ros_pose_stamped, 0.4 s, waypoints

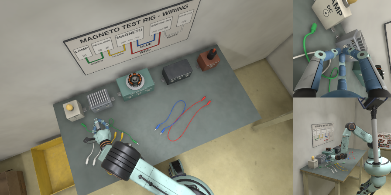R 497 275 887, 93 6 -37, 25 -85 47, 4, tips 0 -11 146, 9 5 146, -8 5 146. Base. Camera 179 115 2003, 29 -13 -95, -38 -93 1
pose: {position: {x: 0.4968, y: 0.2748, z: 0.8871}, orientation: {x: 0.792, y: 0.242, z: 0.546, w: 0.127}}
gripper: {position: 0.0043}
thumb: {thumb_x: 0.0000, thumb_y: -0.0109, thumb_z: 0.1462}
index: {index_x: 0.0087, index_y: 0.0046, index_z: 0.1461}
middle: {middle_x: -0.0085, middle_y: 0.0048, middle_z: 0.1461}
base: {forward: 0.0000, left: 0.0000, turn_left: 0.000}

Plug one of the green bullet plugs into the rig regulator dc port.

pose: {position: {x: 0.4819, y: 0.3323, z: 0.8711}, orientation: {x: 0.775, y: 0.435, z: 0.457, w: 0.004}}
gripper: {position: 0.0224}
thumb: {thumb_x: 0.0000, thumb_y: -0.0188, thumb_z: 0.1463}
index: {index_x: 0.0168, index_y: 0.0097, index_z: 0.1462}
middle: {middle_x: -0.0165, middle_y: 0.0098, middle_z: 0.1461}
base: {forward: -0.0002, left: -0.0001, turn_left: 0.000}
